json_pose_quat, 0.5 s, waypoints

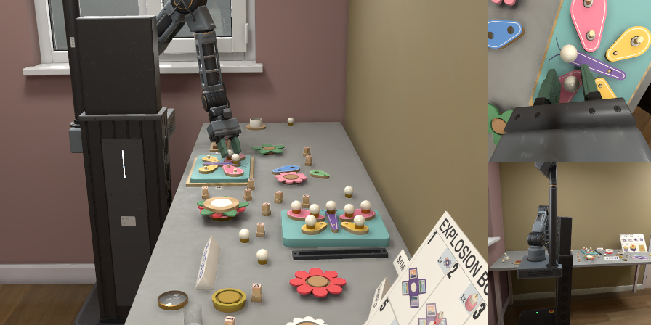R -124 -330 59, -53 -31 -79, -50 86 0, 36. Base. Camera -1972 -454 612, 95 4 -30, 4 -100 -2
{"arm": {"position": [-0.124, -0.330, 0.059], "rotation": [0.311, 0.247, -0.914, 0.083], "gripper": 0.036}, "base": [0.000, 0.000, 0.000]}

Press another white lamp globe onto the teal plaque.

{"arm": {"position": [-0.071, -0.350, 0.106], "rotation": [0.299, 0.330, -0.885, 0.138], "gripper": 0.046}, "base": [0.000, 0.000, -0.001]}
